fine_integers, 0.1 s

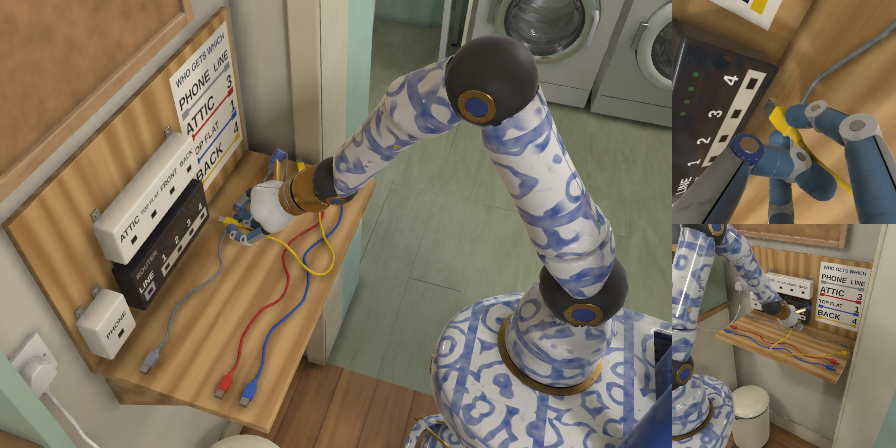R 628 -53 63, 77 0 -64, -64 -1 -77, 19, tips 0 28 100, 13 3 143, -13 3 143. Base. Camera 223 568 827, 22 -65 -73, -95 -33 0
62832,-5339,6276,-17099,16866,-8086,1948,0,2759,10036,1255,266,14350,-1253,263,14350,0,0,0

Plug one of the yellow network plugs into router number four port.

63355,-5310,6297,-17120,16906,-8019,457,0,2762,10029,-666,141,13312,670,141,13310,-3,2,0
